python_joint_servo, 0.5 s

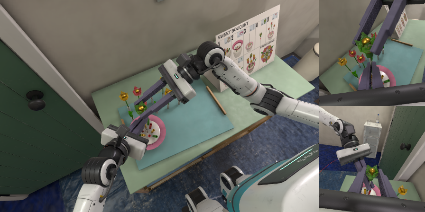R joints 57 -11 -37 81 -115 77 -27, 467 242 298, 1 86 -50, 100 -2 0, 37. L joints 30 89 -37 123 -73 34 -29, 470 244 210, 54 -61 -59, -76 -64 -3, 4. Torso joints 354. Camera 224 293 765, 43 -20 -88, -46 -89 -2
right.servo_j([0.999, -0.198, -0.652, 1.415, -2.014, 1.350, -0.472])
right.gripper.move(0.037)
left.servo_j([0.532, 1.551, -0.650, 2.147, -1.267, 0.587, -0.512])
left.gripper.move(0.004)
torso.move(0.354)

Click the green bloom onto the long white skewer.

right.servo_j([0.975, -0.192, -0.664, 1.413, -2.019, 1.331, -0.491])
right.gripper.move(0.027)
left.servo_j([0.532, 1.550, -0.651, 2.145, -1.259, 0.588, -0.516])
left.gripper.move(0.000)
